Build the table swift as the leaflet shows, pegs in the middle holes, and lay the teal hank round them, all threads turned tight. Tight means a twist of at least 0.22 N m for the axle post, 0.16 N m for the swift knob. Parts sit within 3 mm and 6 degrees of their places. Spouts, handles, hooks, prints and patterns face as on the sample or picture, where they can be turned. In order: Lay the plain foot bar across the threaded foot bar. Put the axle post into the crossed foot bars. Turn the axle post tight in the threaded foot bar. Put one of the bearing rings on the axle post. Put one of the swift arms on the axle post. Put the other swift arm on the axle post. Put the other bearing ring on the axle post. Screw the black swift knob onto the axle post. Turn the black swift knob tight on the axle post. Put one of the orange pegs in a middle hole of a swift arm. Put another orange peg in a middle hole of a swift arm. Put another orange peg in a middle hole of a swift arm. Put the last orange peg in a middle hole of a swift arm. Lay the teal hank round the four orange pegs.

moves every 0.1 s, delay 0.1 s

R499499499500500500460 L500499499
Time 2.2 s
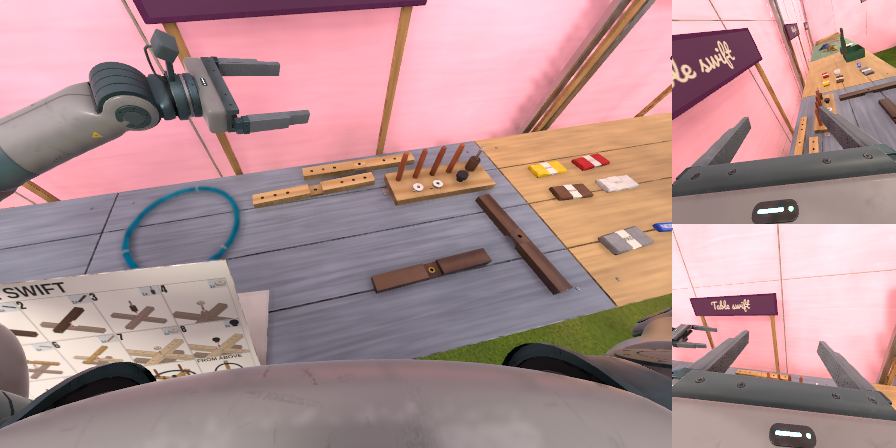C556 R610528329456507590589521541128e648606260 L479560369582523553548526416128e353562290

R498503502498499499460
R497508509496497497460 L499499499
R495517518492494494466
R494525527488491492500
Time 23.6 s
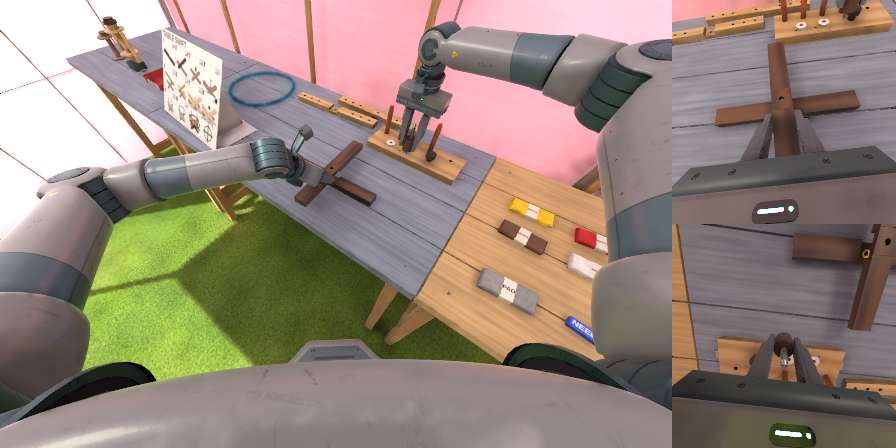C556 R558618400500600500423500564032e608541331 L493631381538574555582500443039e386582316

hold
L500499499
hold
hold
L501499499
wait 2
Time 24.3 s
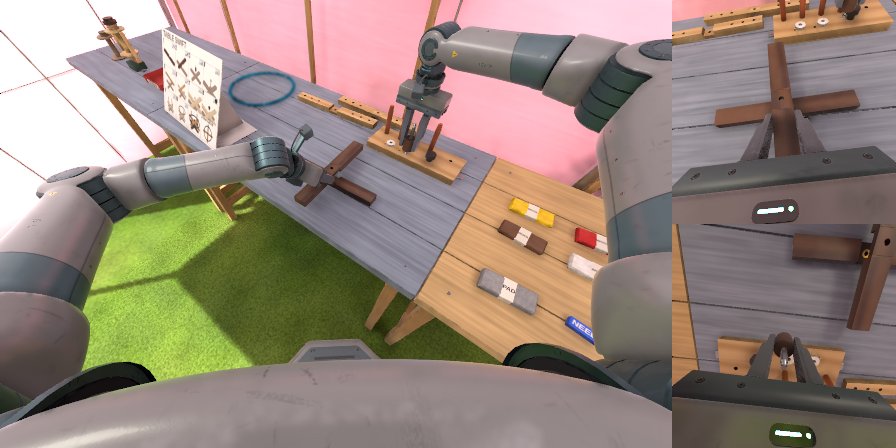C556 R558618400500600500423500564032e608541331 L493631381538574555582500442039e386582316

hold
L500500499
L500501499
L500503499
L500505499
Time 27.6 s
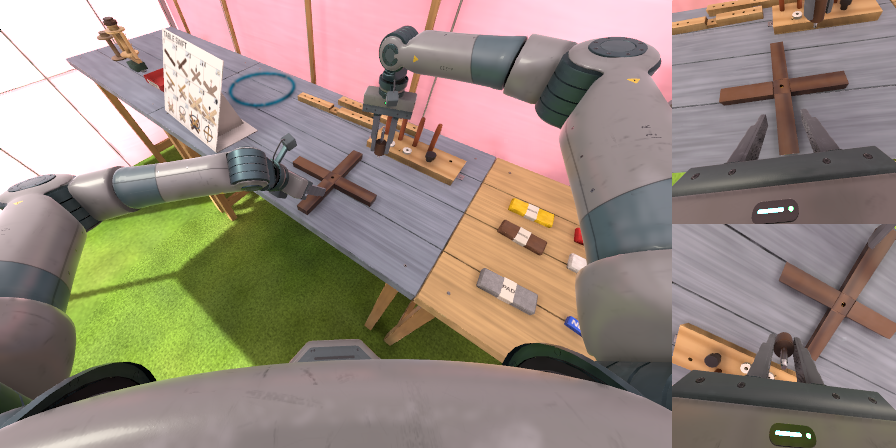C556 R533619397500600500404500528032e595542337 L484629367538576553582500443062e377581310

R451501492500476500500e462502510 L498509495
R451501492500476500500e461502509 L500506497
R451500492501476500500e461502508
R451500492501477500500
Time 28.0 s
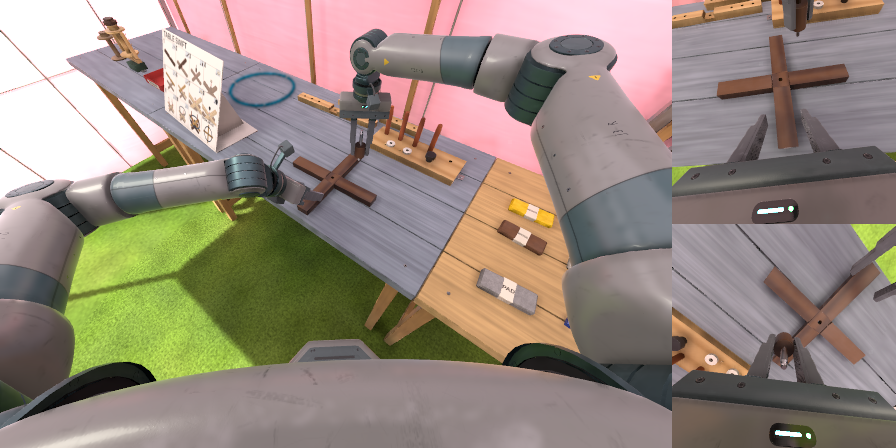C556 R515620394500600500400500498032e581542340 L483632366537576553582500443062e376582308

R452502492501477500500
R454505492500477500500
R463511493500479501500
R473517495500482501500
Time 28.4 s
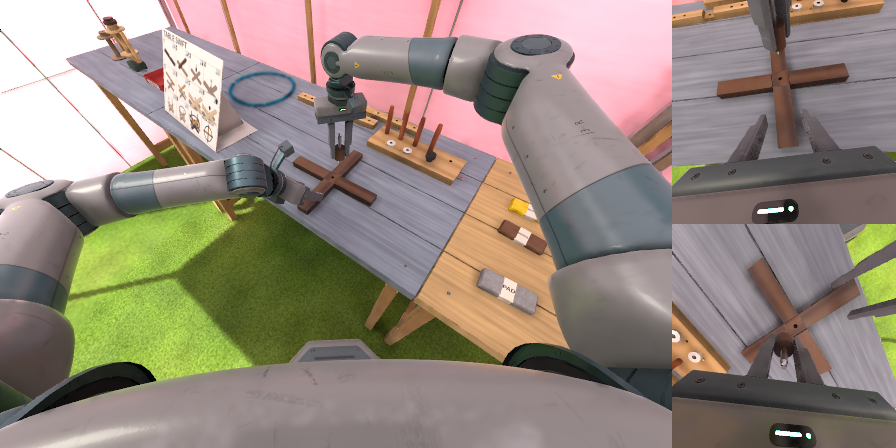C556 R500622392500600500404500472032e569543342 L483632366537576553582500443062e376582308

R485519497501488501500
R493518498
R498513498500497500500
R500507498500499500500
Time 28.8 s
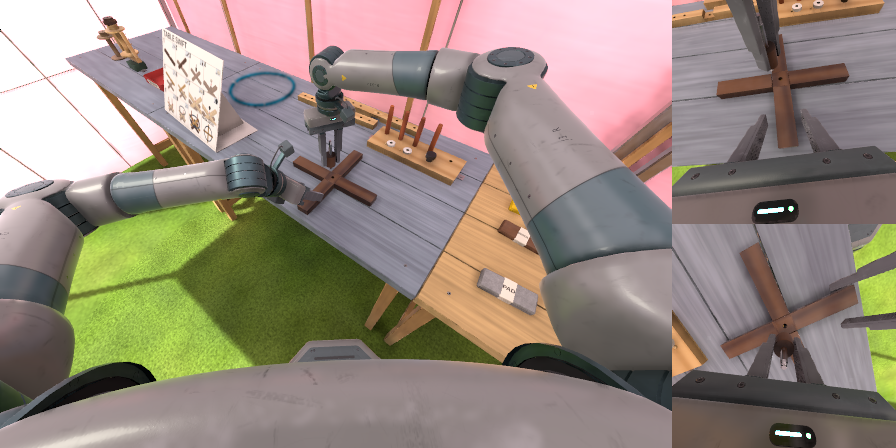C556 R496628392500600500407500462032e566547342 L483632366537576553582500443062e376582308

hold
hold
hold
R501498499
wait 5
R501499499
R502499499 L502498500
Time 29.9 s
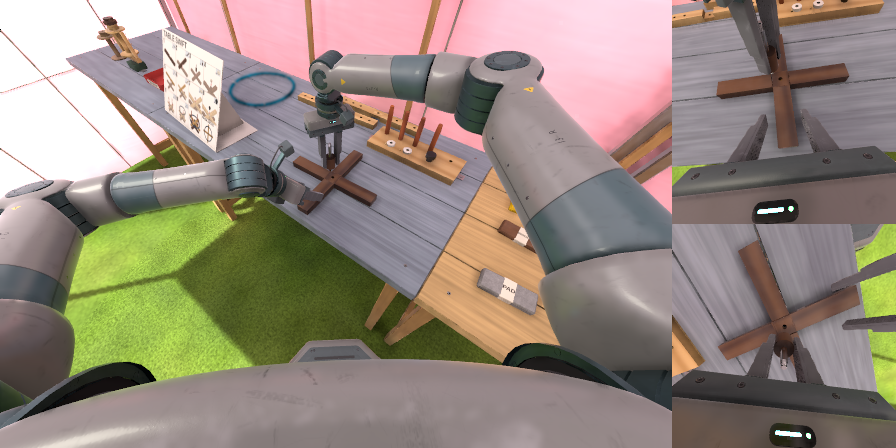C556 R496628392500600500407500462032e566548342 L483632366537576553582500443062e376582308

hold
hold
L501499499
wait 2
R502499496 L500506497
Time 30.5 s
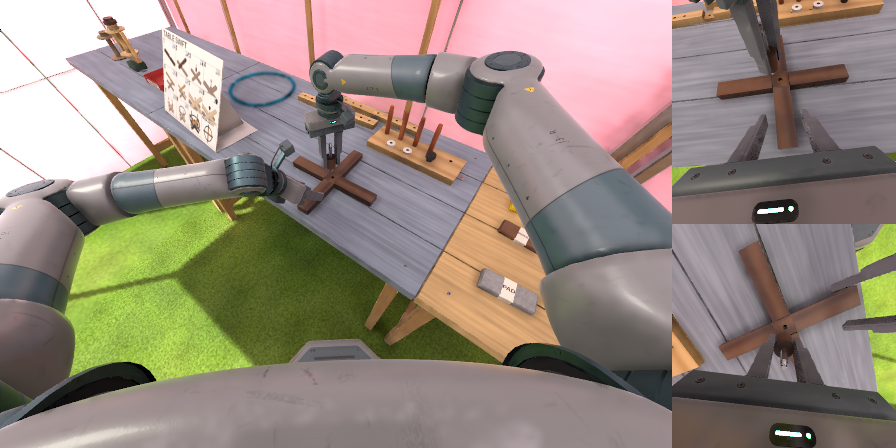C556 R497628392500600500407500462032e566548342 L483632366537576553582500443062e376582308

R503499493 L499512496500501501500
R505500491 L499517497
R505500490 L500518499
R505501491 L502517500
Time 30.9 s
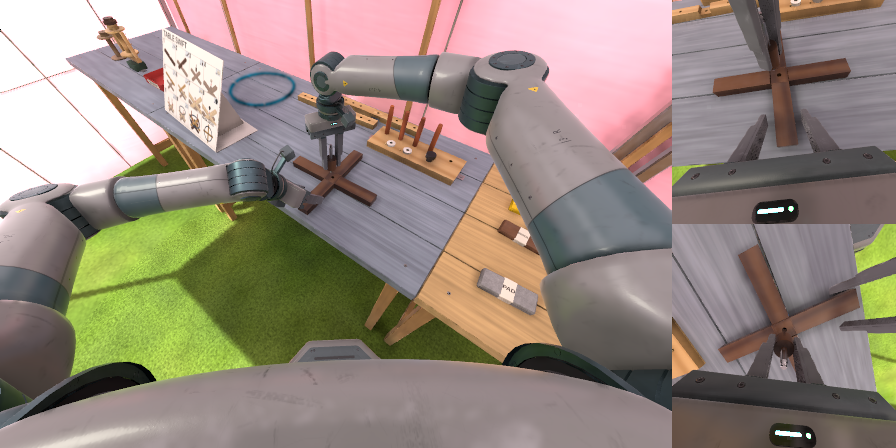C556 R498629390500600501407500462032e568548342 L482637365537577552581500442062e376585307

R504501492 L502516501
R503502494 L502510501
R502503495
R501506497
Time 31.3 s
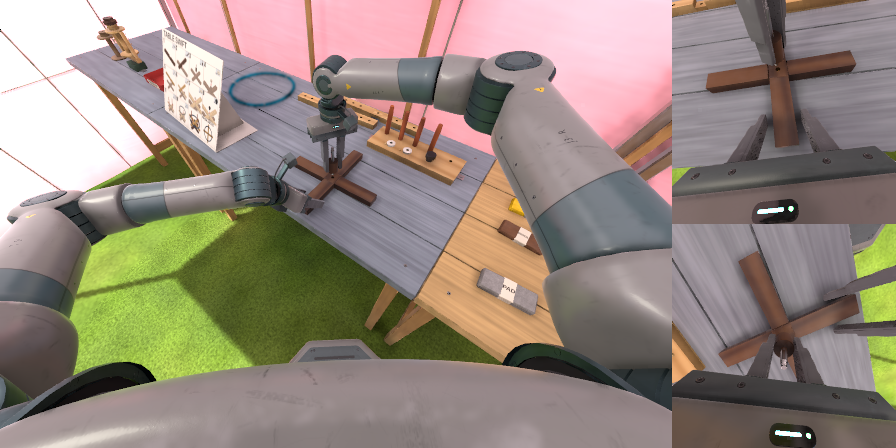C556 R498630388500600500407500462032e570548342 L483641366537577552581500442062e377587306

R501508498
R501511499
R501513499
R501512499
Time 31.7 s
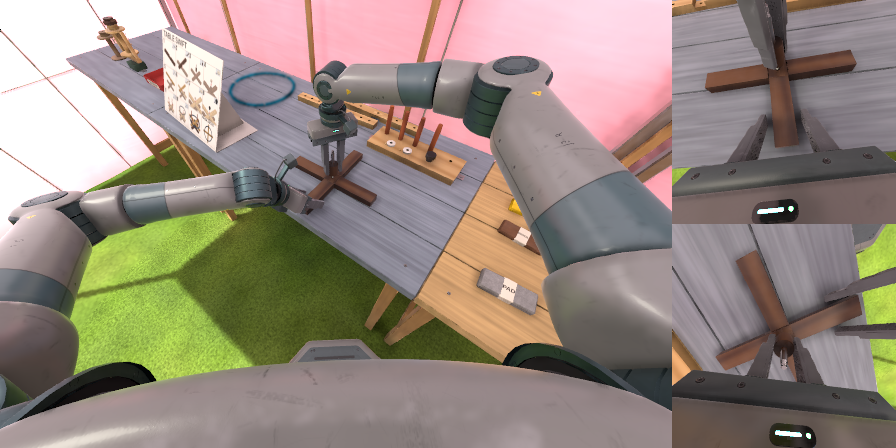C556 R499633388500600500407500462032e570550342 L483641366537577552581500442062e377587306

R501510499
hold
R500502499
hold
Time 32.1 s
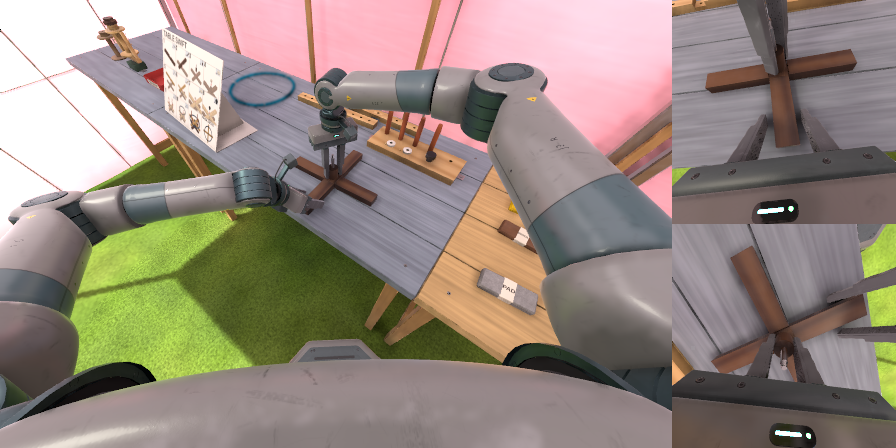C556 R498636388499600500407499462033e570552342 L483641366537577552581500442062e377588306

L501500500500500500460
L501500500500500500460
L501500499500500500460
L500499499500500500490
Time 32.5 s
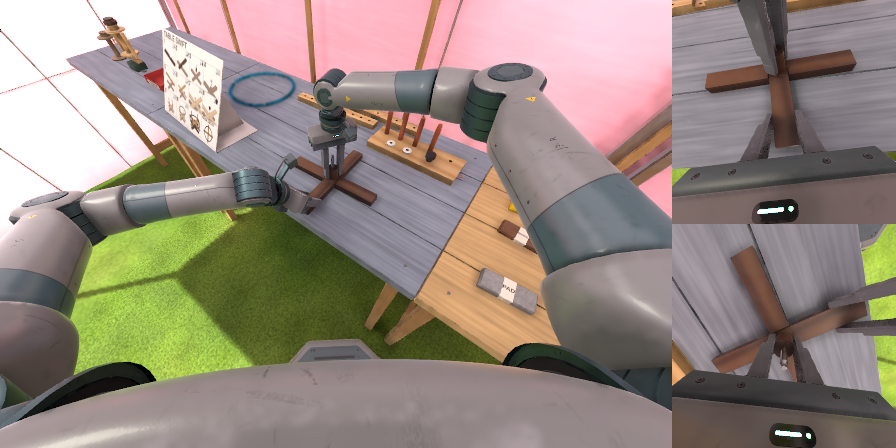C556 R498636388500600500407500462032e570552342 L483641366537577552581500442039e377588306

L500499499500500500490
L500499499500500500490
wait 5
R501500499500502500500
R501500499500504500500
R501500499500510500500
R501500499500528500500
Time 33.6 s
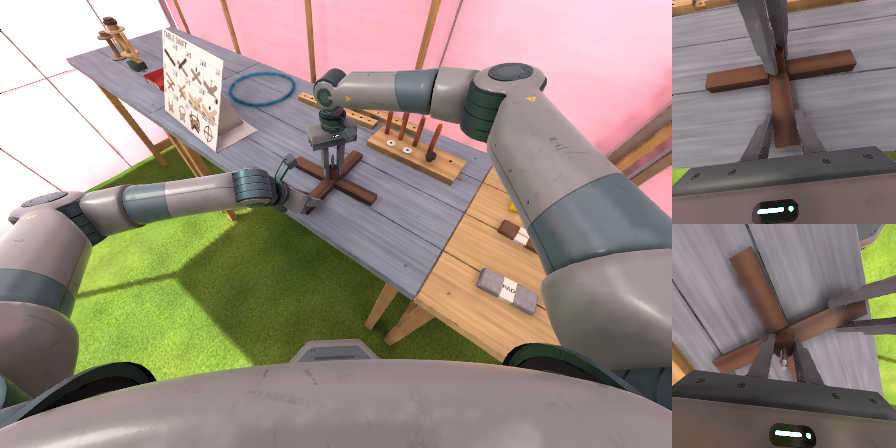C556 R498636388500600501406500466032e570551342 L483641366537577552581500442039e377588306

R501500499500546500500
R501500500499560500500
R501500500499567500500e496500500
R501500500500569500500 Le501497502
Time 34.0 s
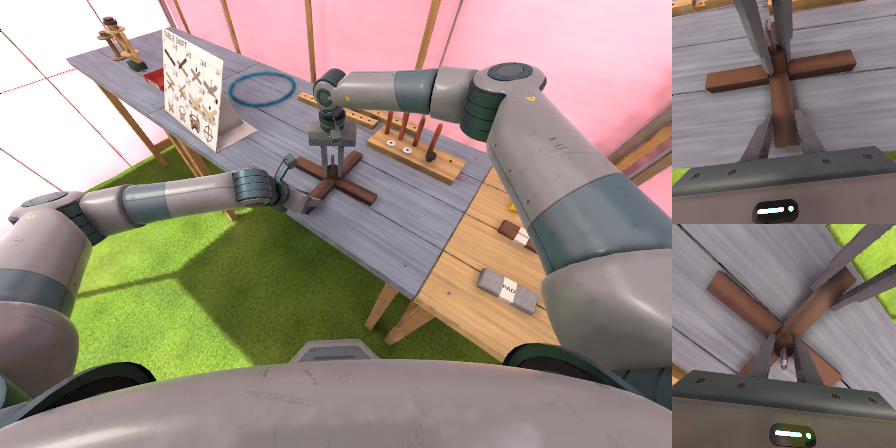C556 R498636388500600500402500522032e569551342 L483641366537577552581500442039e377587306

R501501500500570500500
R501501500500570500500
R501501500500570500500
R501501500500570500500
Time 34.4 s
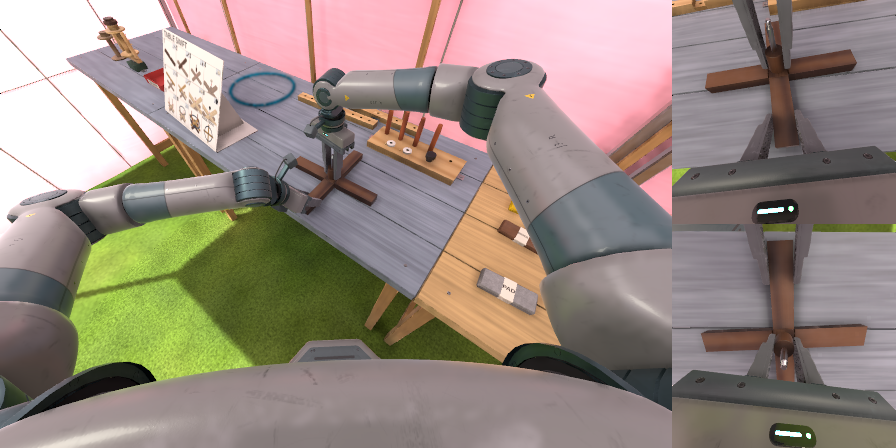C556 R498636388500600500445500584032e568550342 L483641366537577552581500442039e377587307

R501501500500570501500
R501501499500570501500
R502501499500570501500
R502501499501570501500e498497501
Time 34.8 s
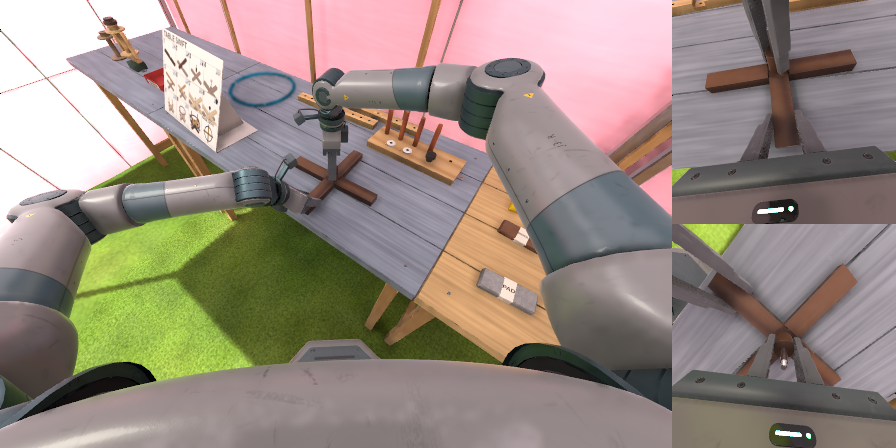C556 R498636388500600500510500600033e568550342 L483641366537577552581500442039e377587307

R502501499501570501500
R502501499500570501500
R502501499500570501500
R502501499500570501500
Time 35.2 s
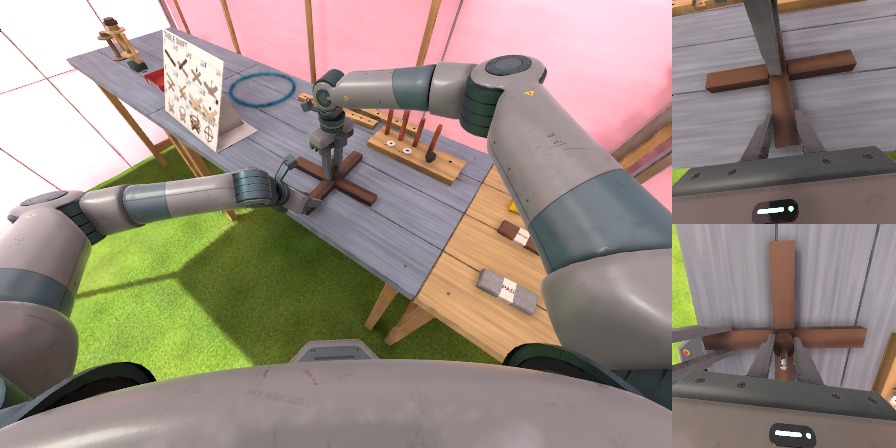C556 R498636388500600500577500564033e568549342 L483642366537576552581500442039e377587306

R502501499500570500500
R502501499500570500500
R502501498500570500500
R501501498500570501500
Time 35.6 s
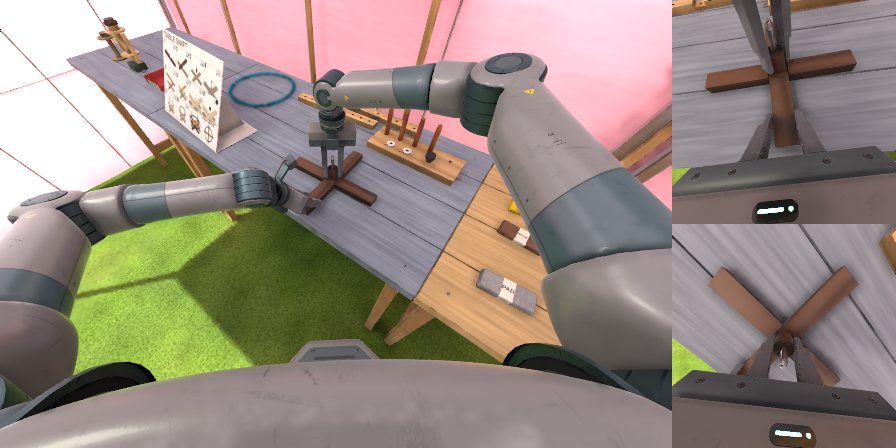C556 R498636388500600500598500483032e568548342 L483642366537576552581500442039e377587306

R501501498500570501500e497496500 Le501501501
R501501498500570500500
R501501498500570500500
R501501498500570500500
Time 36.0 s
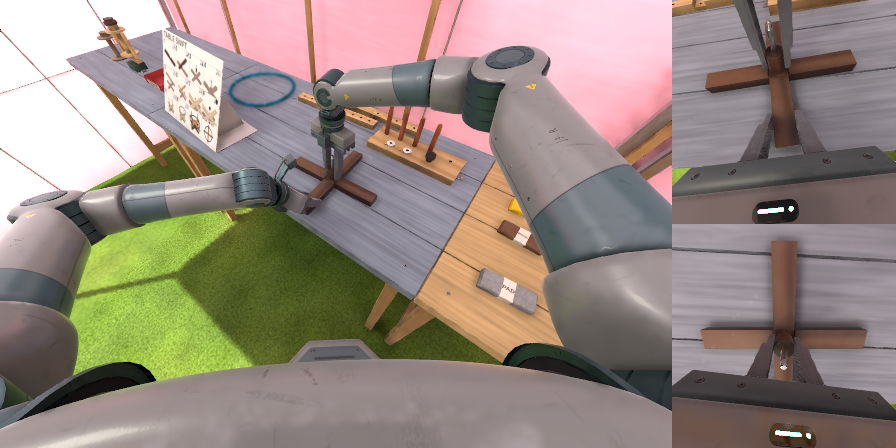C556 R499636388500600500558500419032e567546342 L483641366537576552581500442039e376587306

R501501498500568501500
R501501498500558500500
R501501499500545500500
R501500499500528500500
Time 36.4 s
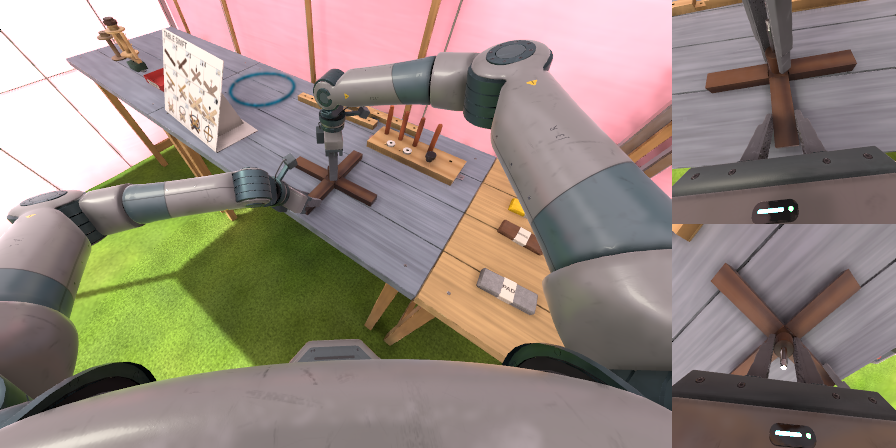C556 R499636388500600500501500400032e567545342 L483641366537576552581500442039e377587306

hold
hold
hold
hold
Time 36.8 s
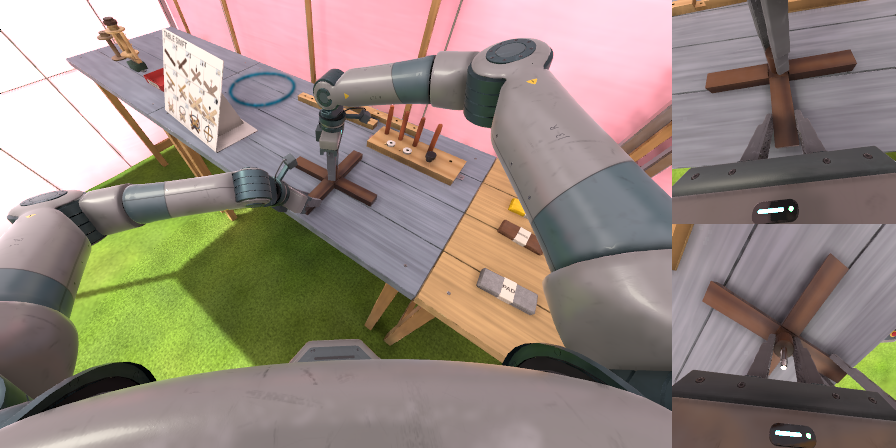C556 R499636388500600500483500401032e567544342 L483641366537576552581500442039e376587306

hold
R501501499500500500510
R501501499500499500500
R500500499500496500500
R500499499501490500500
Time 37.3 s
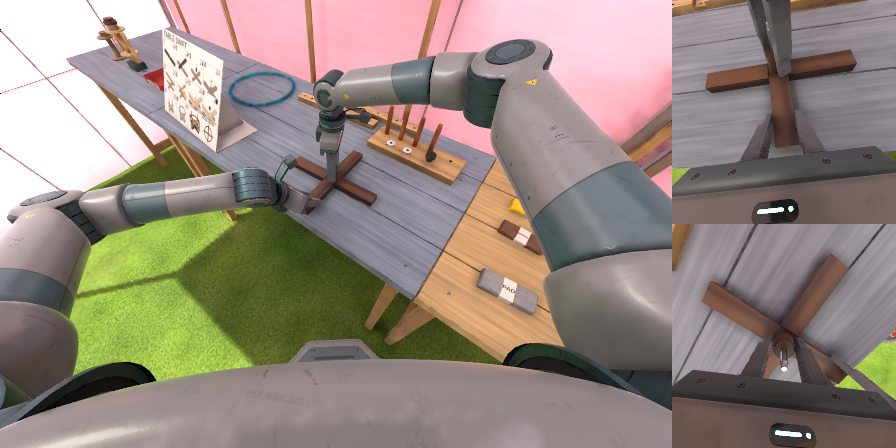C556 R499637388500600500484500401042e567544342 L483641366537576552581500442039e376587306

R500498499501472500500
R501499499500454500500
R501499499500440500500
R501499499500434500500
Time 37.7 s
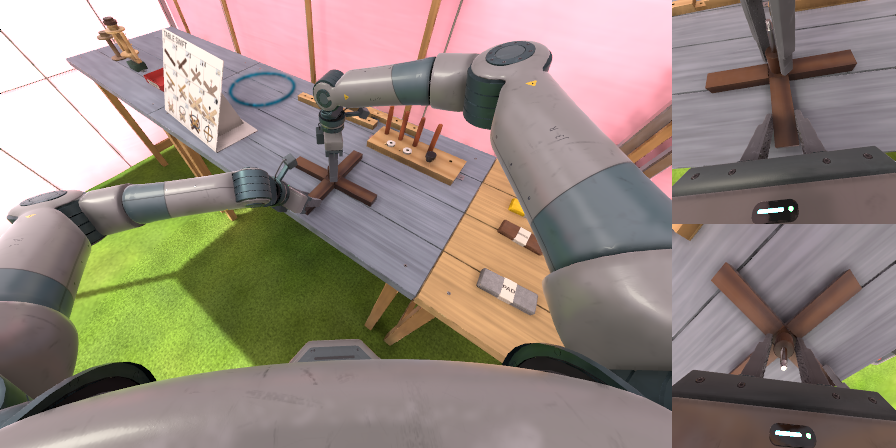C556 R499637388500600500525500403042e567545342 L483641366537576552581500442039e376587306

R501499499500431500500
R501499499500430500500
R500499499500430500500
R500499499500430500500
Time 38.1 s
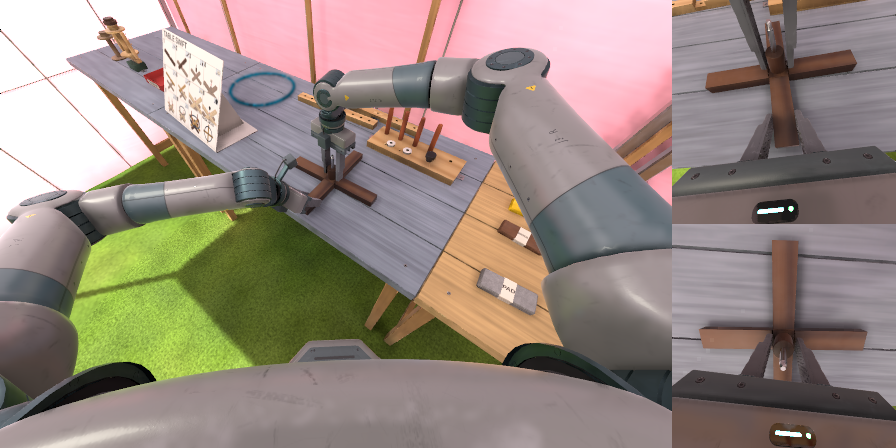C556 R499637388500600500580500440042e568547342 L483641366537576552581500442039e376587306

R500499499500431500500
R501499499500431500500
R500499499500431500500
R500499499500430501500e499503500
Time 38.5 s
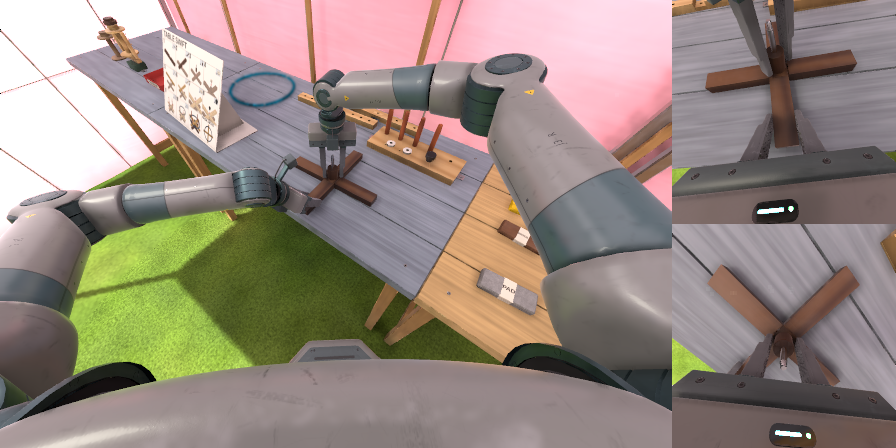C556 R499637388500600500597500522042e568549342 L483641366537576552581500442039e376587306

R500499499500430501500
R501499499501430500500
R501499499501431500500
R501499498500431500500
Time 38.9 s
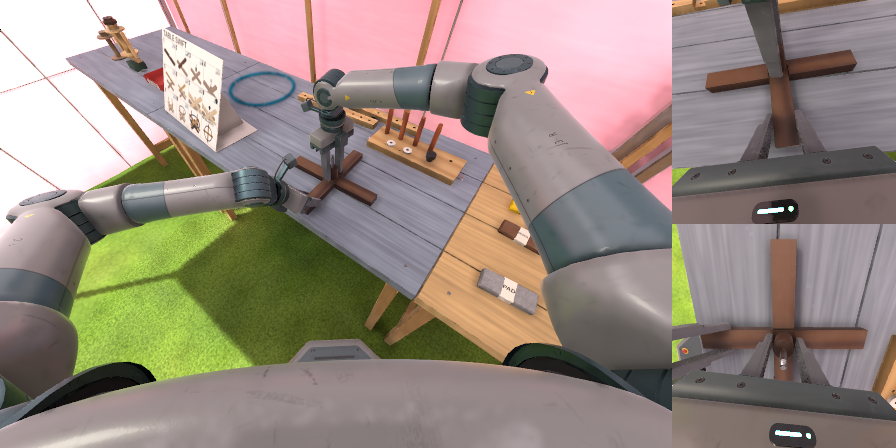C556 R498636388500600500561500579042e568549342 L483641366537576552581500442039e376587306

R500499498500430500500
R500499499500430500500
R500499499500430500500
R501499499500431500500
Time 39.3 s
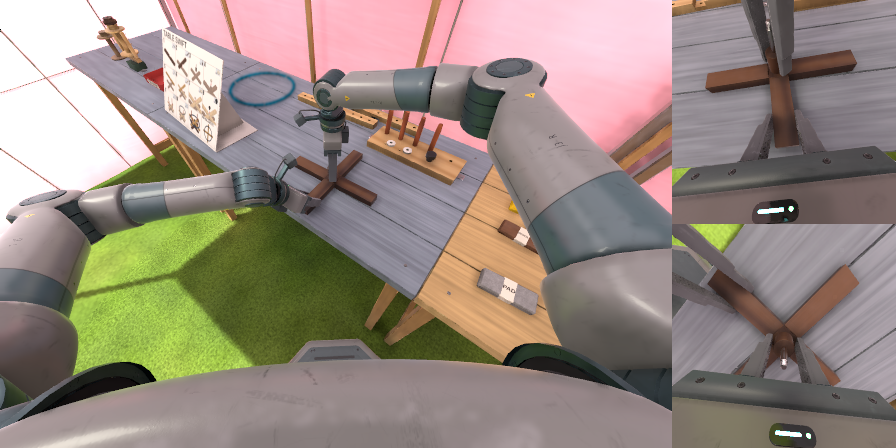C556 R498636388500600500488500599042e569550342 L483641366537576552581500442039e376587306

R501499498500431500500
R501499498500430500500
R501499498501430500500e497501501
R501499499501430500500
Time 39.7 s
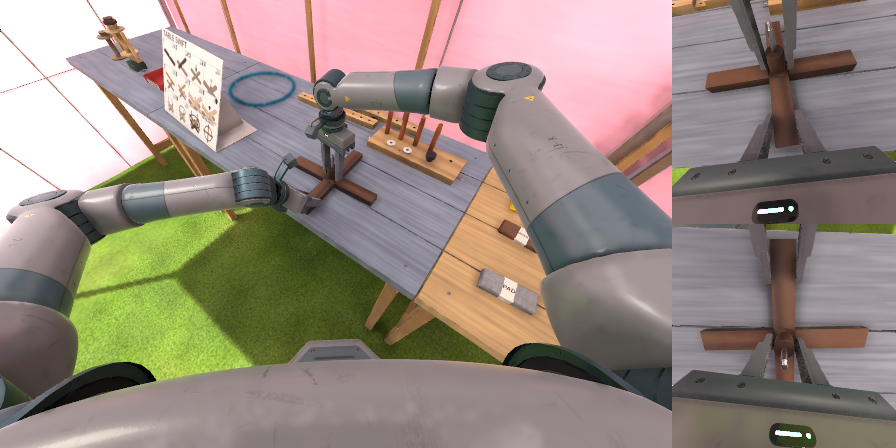C556 R498636388500600500416500555042e569551342 L483641366537576552581500442039e376587306

R501498499501431500500
R501499499500431500500
R501499499500430500500
R501499499500432500500
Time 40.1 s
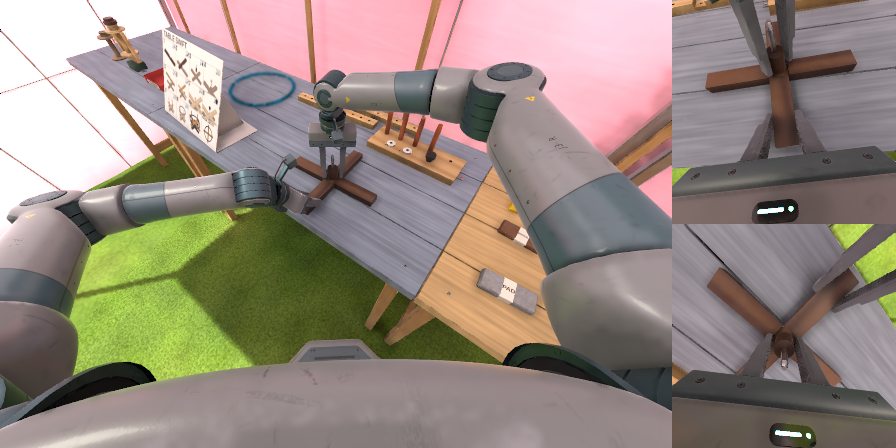C556 R498637388500600500402500481042e569552342 L483641366537576553581500442039e376587306

R501499499500442500500
R501499499501456500460
R501499499501473500460
R501499499500488500490
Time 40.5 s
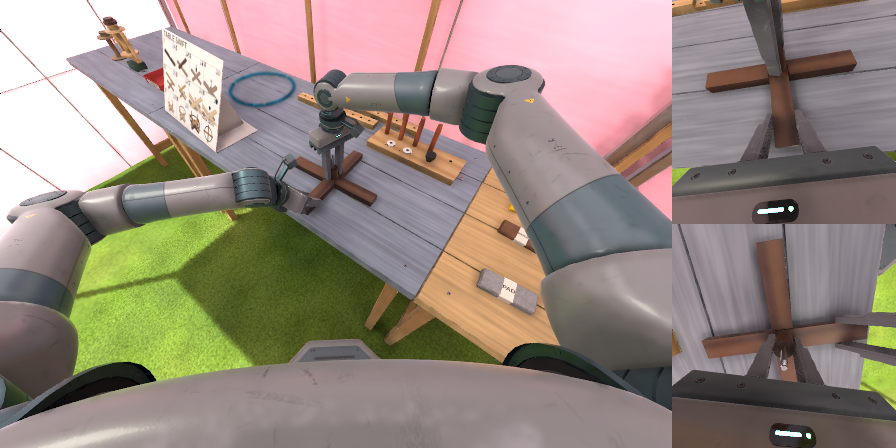C556 R498636388500600500425500434033e570552342 L483641366537576552581500442039e376587306

R501499499500499500490
R501499499500509500490
R501499499500527500500
R501499499500546500500
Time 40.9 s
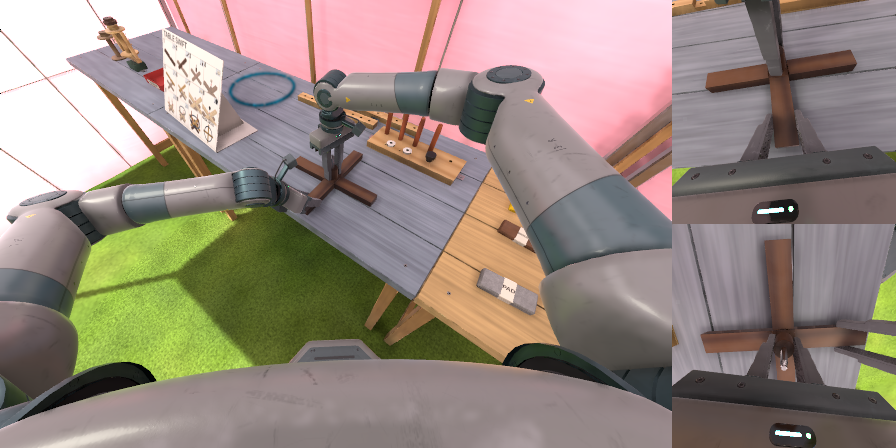C556 R498636388500600500425500433033e569552342 L483641366537576552581500442039e376587306

R501499499500561500500
R501499499500567500500e495498501
R501499499500569500500
R501499499500570500500
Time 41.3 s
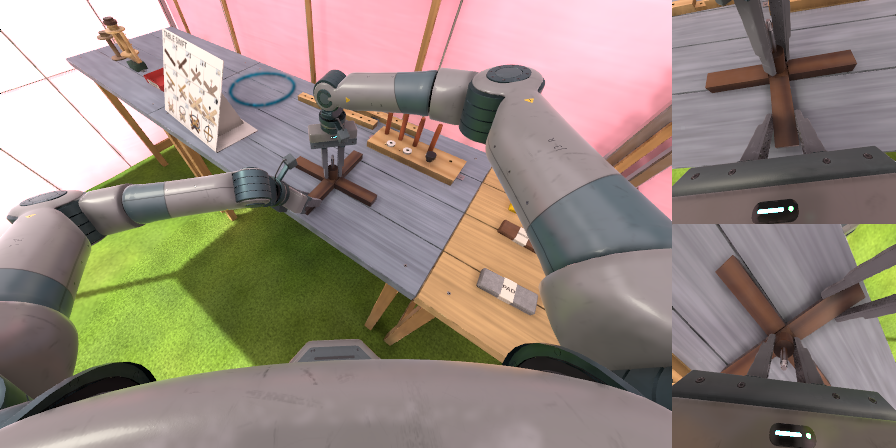C556 R498637388500600500400500492033e569552342 L483641366537576552581500442039e376587306

R501499499500570500500
R501499499500570500500
R501499499500570500500
R501499500500570500500
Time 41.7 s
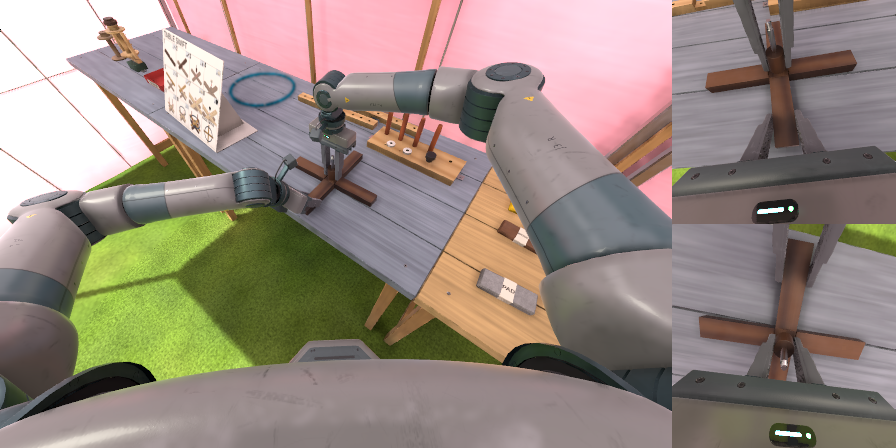C556 R498637388500600500430500571033e569551342 L483641366537576552581500442039e377587306

R501499500500570501500e496499501
R501499500500570501500
R501499500500570500500
R501500499500570500500
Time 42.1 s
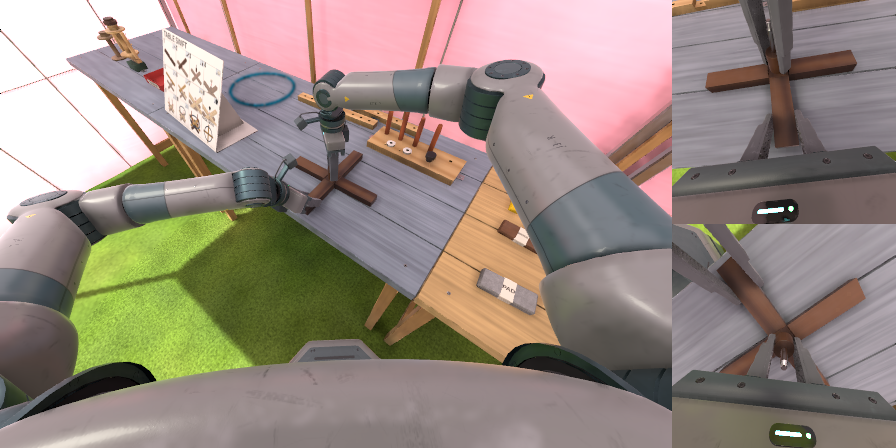C556 R498637388500600500501500600033e568550342 L483641366537576552581500442039e377587306

R501500499500570500500
R502500499500570500500
R502500499501570501500
R502500499501570501500e499496501
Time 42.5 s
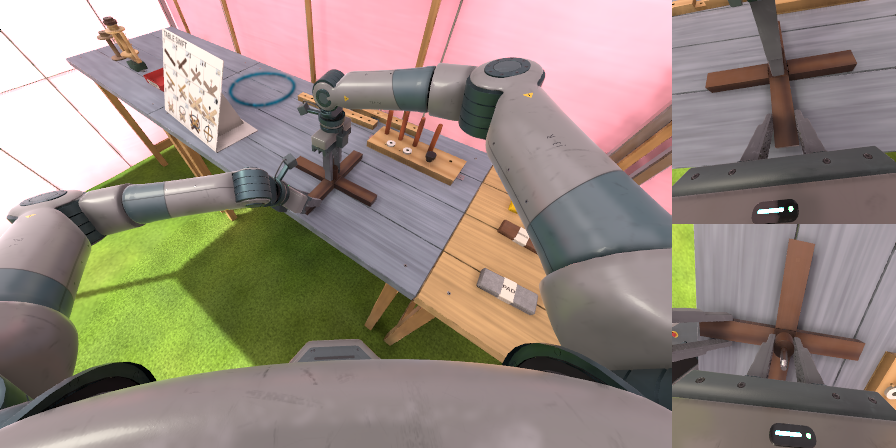C556 R498637388500600500571500571033e568550342 L483641366537576552581500442039e377587306

R502500499501570501500
R502499499500570501500
R502499499500570500500
R501499499500570500500
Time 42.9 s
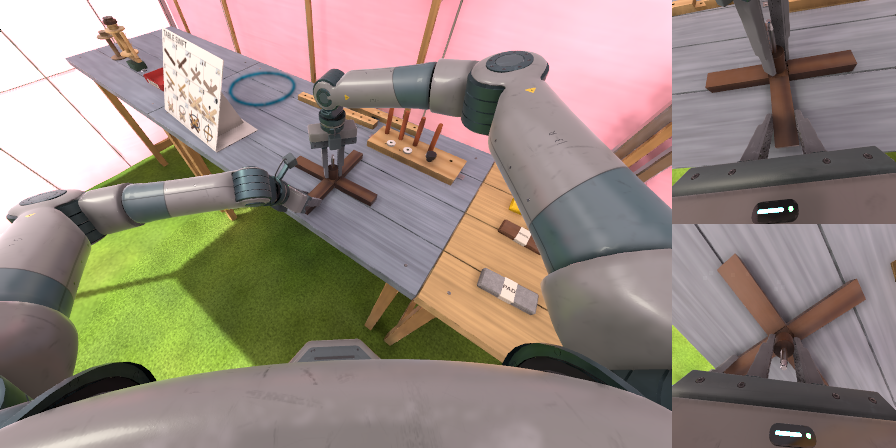C556 R499636388500600500600500501033e568547342 L483641366537576552581500442039e377587306

R501500499500570500500
R501500499500570500500
R501500499500570500500
R501500499500570500500
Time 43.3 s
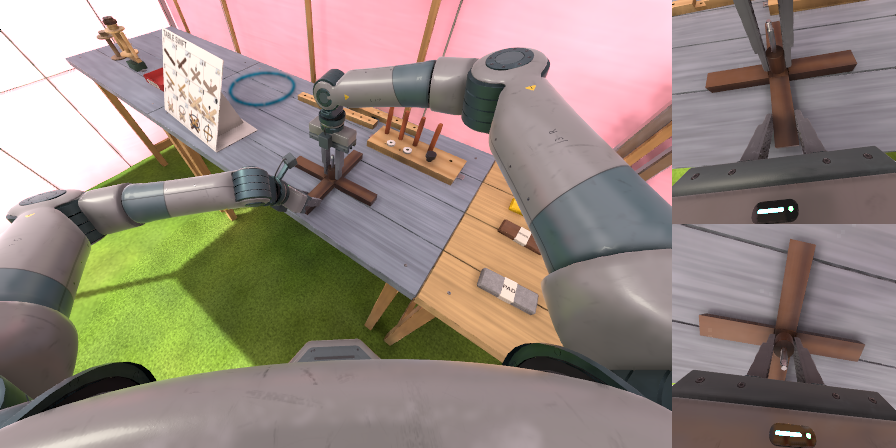C556 R499636388500600500571500430033e568547342 L483641366537576552581500442039e376587306

R501500499500570500500
R501500499500568500500
R501499499500558500500
R501499499500545500500
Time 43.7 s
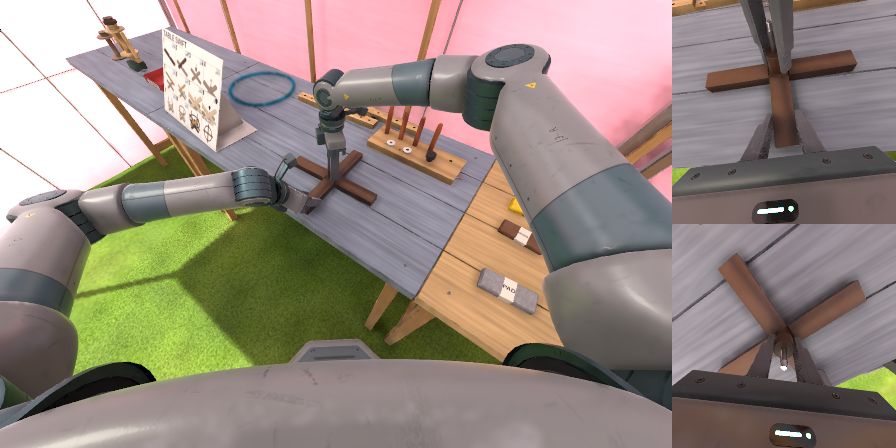C556 R499636388500600500513500401033e567546342 L483641366537577552581500442039e376587307

R501499499500528500500
hold
hold
hold
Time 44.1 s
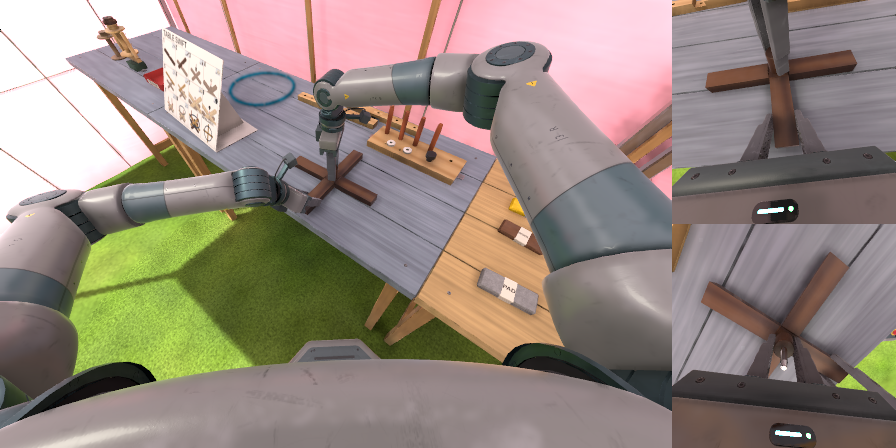C556 R499636388500600500481500402033e567545342 L483641366537576552581500442039e376587306

hold
hold
R501499499501500500510
R501499499501499500500
R501499499500496500500
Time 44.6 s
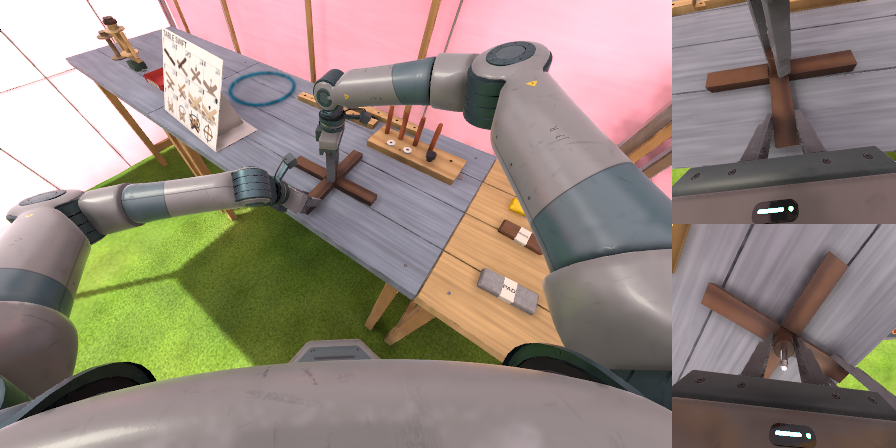C556 R499636388500600500481500402043e567545342 L483641366537576552581500442039e376587306

R501499499500490500500
R500499499500472500500e497501500
R500499499500453500500
R501499499500439500500
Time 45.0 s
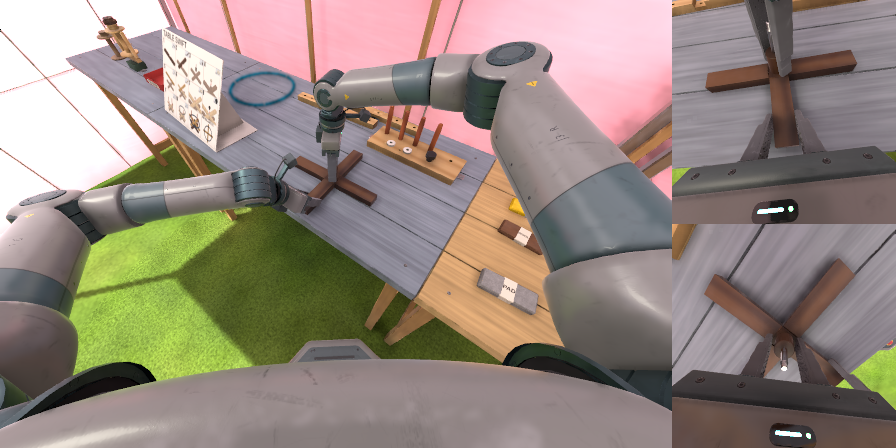C556 R499637388500600500506500400043e567545342 L483641366537576552581500442039e376587306

R501500499500433500500
R501499499500431500500
R501499499500431500500
R501499499500430500500
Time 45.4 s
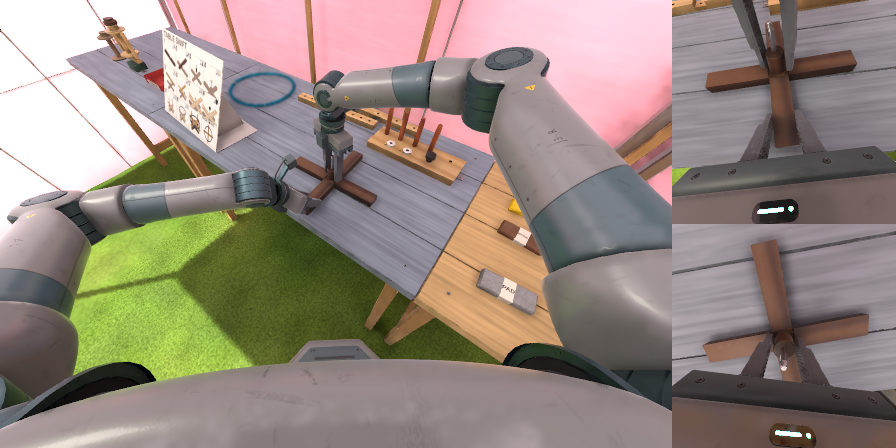C556 R499637388500600500572500431043e568547342 L483641366537576552581500442039e376587306

R500499499501430500500
R501499499501430500500
R501499499500430500500
R500499499500430500500
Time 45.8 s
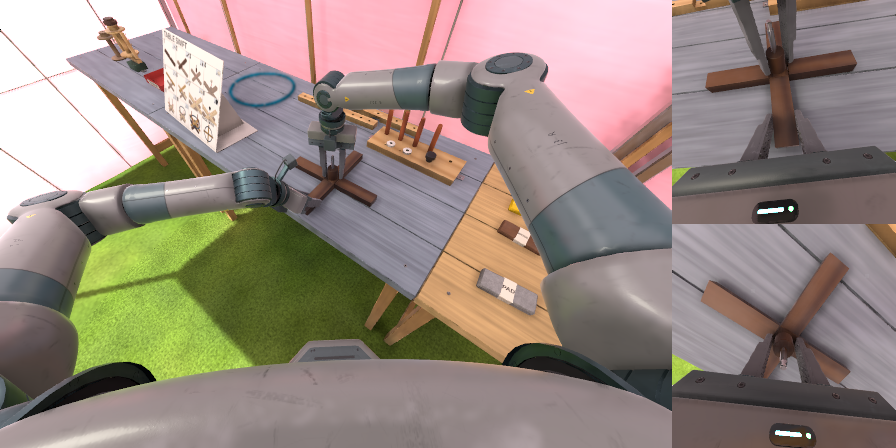C556 R499637388500600500600500502043e568549342 L483641366537576552581500442039e376587306

R500499499500430500500
R500499499500430500500
R501499499500430500500
R500499499500430500500
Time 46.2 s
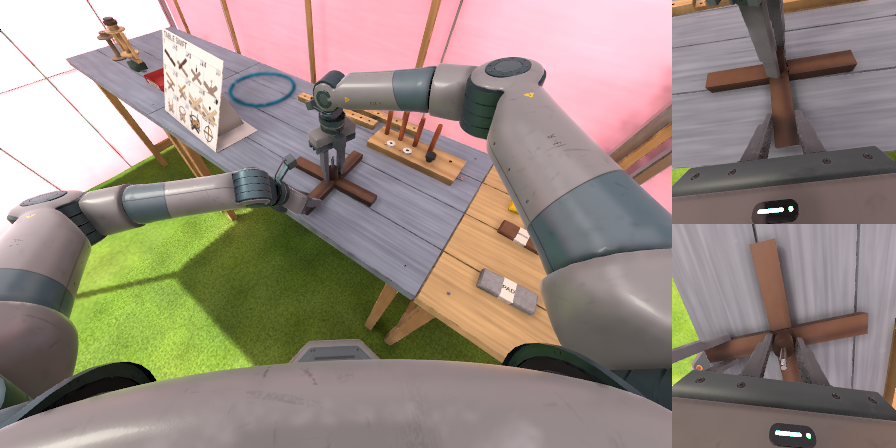C556 R498637388500600500570500572043e568550342 L483641366537576552581500442039e376587306

R500499499500430500500
R500499498500430500500e498503500
R501499498500430500500
R501499498500430500500
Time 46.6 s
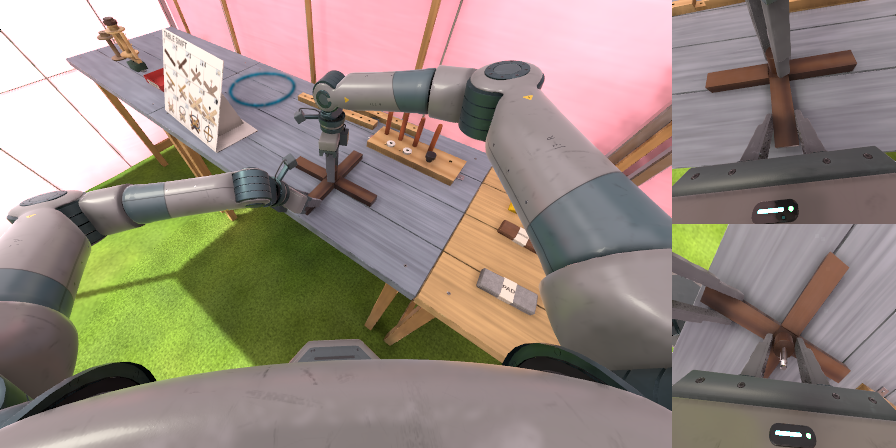C556 R498637388500600500499500600043e569550342 L483641366537576552581500442039e376587306

R501499499500430500500
R501499499500430500500
R501499499500430500500
R501499499500430500500
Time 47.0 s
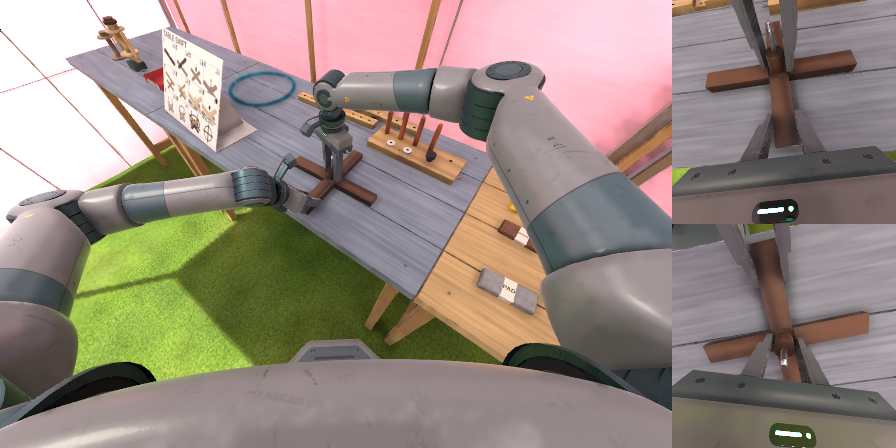C556 R498636388500600500429500570043e569551342 L483641366537576552581500442039e376587306

R501499499500430500500
R501499499500430500500e497501500
R501499499500431500500
R501499499501431500500
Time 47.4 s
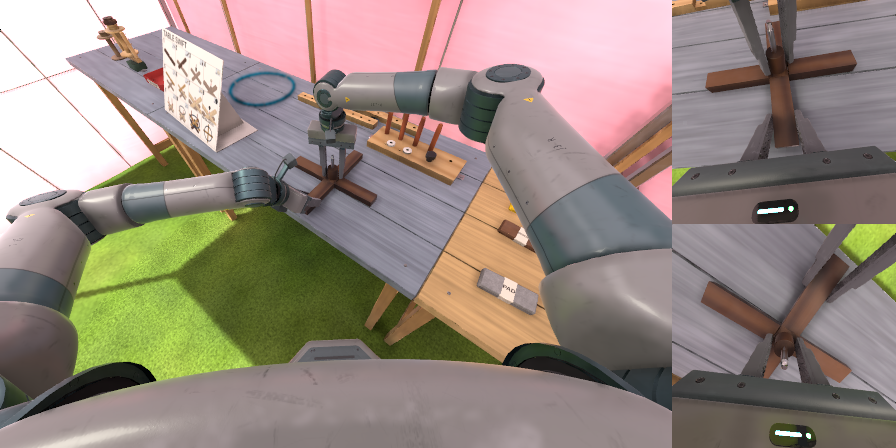C556 R499637388500600500400500500043e569552342 L483641366537576552581500442039e376587306

R501499498501432500500
R501499499501442500500
R501499499500455500460
R501499499500473500460
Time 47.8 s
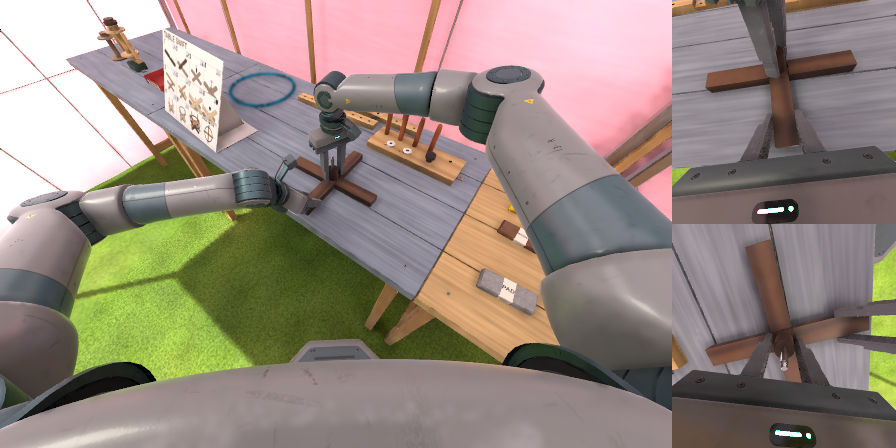C556 R499637388500600501419500442043e569552342 L483642366537576552581500442039e376587306

R501499499500488500461
R501499499500499500500
R501499499500509500500
R501499499500527500500
